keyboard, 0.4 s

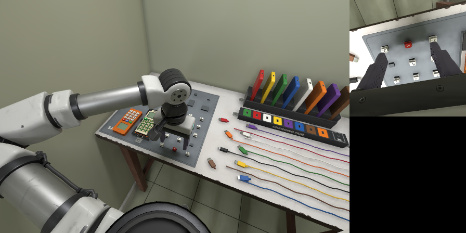R -2 449 300, 0 100 0, -93 0 38, 70. Base. Camera 513, 0 74 68, 100 0 0

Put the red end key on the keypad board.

> d2 f20 w3 x47
